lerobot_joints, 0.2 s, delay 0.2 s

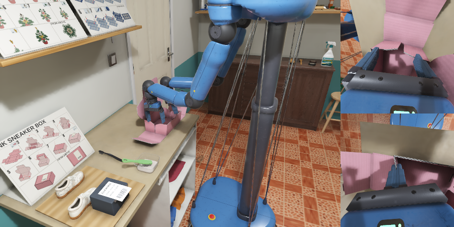R joints -19 13 80 -2 -108 1, 434 -102 75, -25 -11 -96, -31 95 -3, 2. L joints -15 15 82 4 -104 -77, 483 96 100, -13 -3 -99, 99 -5 -13, 94. Torso joints 795. Base. Camera -153 1226 807, 38 -80 -46, -91 -41 -3
{"right_j1.pos": -18.7, "right_j2.pos": 12.6, "right_j3.pos": 79.7, "right_j4.pos": -1.7, "right_j5.pos": -108.0, "right_j6.pos": 0.8, "right_grip.pos": 2, "left_j1.pos": -14.7, "left_j2.pos": 15.0, "left_j3.pos": 82.0, "left_j4.pos": 3.5, "left_j5.pos": -104.1, "left_j6.pos": -77.5, "left_grip.pos": 100, "t1.pos": 795.4, "forward.pos": 0.0, "left.pos": 0.0, "turn_left.pos": 0.0}

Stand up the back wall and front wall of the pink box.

{"right_j1.pos": -18.6, "right_j2.pos": 12.4, "right_j3.pos": 79.2, "right_j4.pos": -1.6, "right_j5.pos": -107.1, "right_j6.pos": 1.0, "right_grip.pos": 0, "left_j1.pos": -16.3, "left_j2.pos": 11.7, "left_j3.pos": 85.4, "left_j4.pos": 0.5, "left_j5.pos": -99.5, "left_j6.pos": -77.9, "left_grip.pos": 100, "t1.pos": 795.0, "forward.pos": 0.0, "left.pos": 0.0, "turn_left.pos": 0.0}
